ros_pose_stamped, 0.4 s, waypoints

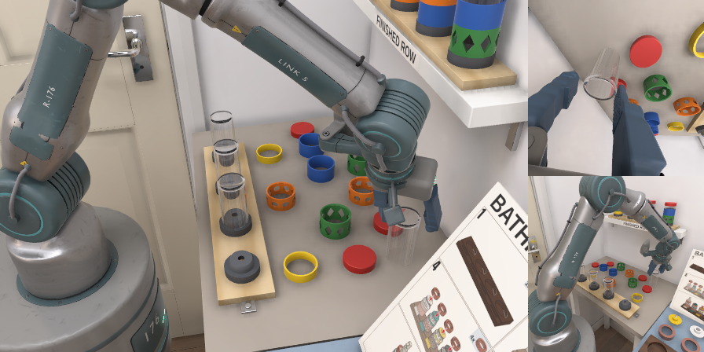R 579 89 86, 9 40 -91, -97 25 1, 58. Camera 509 -570 639, -16 79 -59, 99 16 -5
pose: {position: {x: 0.5792, y: 0.0886, z: 0.0858}, orientation: {x: -0.600, y: 0.773, z: 0.133, w: 0.160}}
gripper: {position: 0.0576}

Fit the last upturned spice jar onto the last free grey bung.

pose: {position: {x: 0.5800, y: 0.0882, z: 0.0677}, orientation: {x: -0.599, y: 0.773, z: 0.133, w: 0.160}}
